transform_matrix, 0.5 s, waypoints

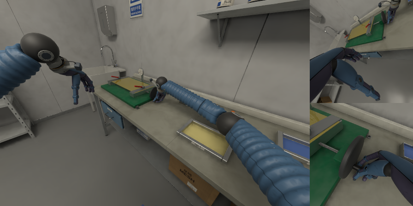R 1032 -7 23, 13 50 -86, 68 -68 -29, 0, tips 15 30 144, 26 59 144, 5 30 70, -10 37 127. L 653 344 253, 0 0 -100, -100 0 0, 116, tips 15 27 139, 23 -111 142, 6 -111 142, -10 -112 137. Camera 162 3 489, 87 -1 -49, -1 -100 0
right matrix: 0.721 0.680 0.134 1.032 0.544 -0.675 0.499 -0.007 0.429 -0.287 -0.856 0.023; gripper: 0.000; thumb: 0.015 0.030 0.144; index: 0.026 0.059 0.144; middle: 0.005 0.030 0.070; ring: -0.010 0.037 0.127
left matrix: 0.001 -1.000 -0.002 0.653 -1.000 -0.001 -0.001 0.344 0.001 0.002 -1.000 0.253; gripper: 0.116; thumb: 0.015 0.027 0.139; index: 0.023 -0.111 0.142; middle: 0.006 -0.111 0.142; ring: -0.010 -0.112 0.137

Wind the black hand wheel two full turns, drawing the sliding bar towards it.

right matrix: 0.725 0.675 0.137 1.071 0.535 -0.677 0.505 -0.045 0.434 -0.293 -0.852 0.057; thumb: 0.015 0.045 0.142; index: 0.024 0.054 0.142; middle: 0.006 0.031 0.065; ring: -0.009 0.033 0.122
left matrix: 0.001 -1.000 -0.001 0.654 -1.000 -0.001 0.000 0.343 0.000 0.001 -1.000 0.253
